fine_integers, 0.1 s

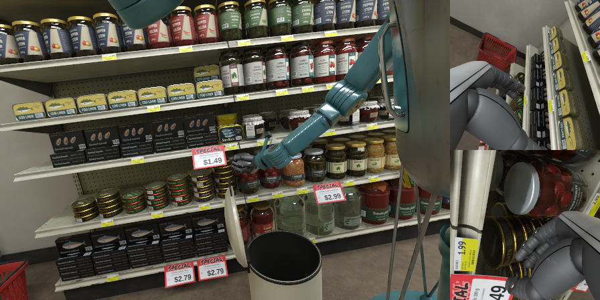R 687 -162 615, 96 26 12, 25 -58 -77, 25, tips 15 27 124, 21 66 125, 4 67 125. L 594 78 1112, 68 -66 -32, -52 -74 42, 96, tips 15 12 123, 21 -106 124, 4 -106 125. Camera 158 509 872, 63 -74 -23, -78 -62 -12
68711,-16180,61496,-15960,5105,-15748,2466,1546,2704,12380,2120,6650,12493,393,6690,12481,59376,7826,111187,20973,-3327,12402,9600,1512,1192,12311,2119,-10561,12426,411,-10614,12531

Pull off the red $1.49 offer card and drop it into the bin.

70329,-15317,61858,-15997,5148,-15765,2507,1558,2668,12387,2117,6670,12497,395,6709,12488,59371,7809,111198,20970,-3331,12402,9600,1512,1192,12311,2119,-10561,12426,411,-10614,12531
